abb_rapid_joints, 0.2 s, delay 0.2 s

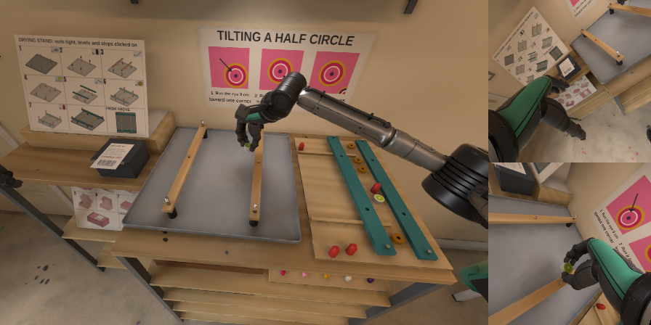R joints 67 49 -59 100 58 -68 26, 571 -166 125, 0 0 -100, 94 34 0, 19, tips 15 31 124, 24 63 125, 7 65 125, -10 43 56, -22 42 51. L joints 57 105 -44 130 98 -54 9, 398 323 218, 0 -1 -100, -93 37 0, 96, tips 15 12 123, 21 -106 124, 4 -106 125, -13 -107 122, -28 -104 102. Torso joints 281. Base. Head -15 38. Camera 121 -22 491, 70 -20 -68, -26 -97 2
T_ROB_R: MoveAbsJ [66.8,48.5,-59.3,100.0,57.6,-68.0,26.1], vmax, fine, tool0;
T_ROB_R: g_MoveTo 18.7;
T_ROB_R: Set_thumb [14.8,30.6,123.7];
T_ROB_R: Set_index [24.1,63.5,124.7];
T_ROB_R: Set_middle [6.7,65.2,125.1];
T_ROB_R: Set_ring [-10.4,43.2,55.6];
T_ROB_R: Set_little [-22.1,41.7,50.6];
T_ROB_L: MoveAbsJ [56.8,104.7,-44.2,129.6,97.6,-54.1,8.8], vmax, fine, tool0;
T_ROB_L: g_MoveTo 96.0;
T_ROB_L: Set_thumb [15.0,12.0,123.1];
T_ROB_L: Set_index [21.1,-105.7,124.2];
T_ROB_L: Set_middle [4.0,-106.2,125.3];
T_ROB_L: Set_ring [-12.5,-106.9,121.5];
T_ROB_L: Set_little [-28.1,-104.4,102.2];
Set_torso [281.1];
Set_base [0.0,0.0,0.0];
Set_head [-15.1,38.0];

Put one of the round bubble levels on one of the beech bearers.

T_ROB_R: MoveAbsJ [71.3,30.0,-62.7,87.3,49.4,-70.9,31.2], vmax, fine, tool0;
T_ROB_R: g_MoveTo 3.7;
T_ROB_R: Set_thumb [16.9,46.4,119.1];
T_ROB_R: Set_index [22.7,55.6,122.2];
T_ROB_R: Set_middle [6.3,56.0,121.8];
T_ROB_R: Set_ring [-10.6,43.5,55.5];
T_ROB_R: Set_little [-21.8,41.7,50.5];
T_ROB_L: MoveAbsJ [56.9,104.7,-44.2,129.6,97.7,-54.1,8.8], vmax, fine, tool0;
Set_head [-15.2,37.9];
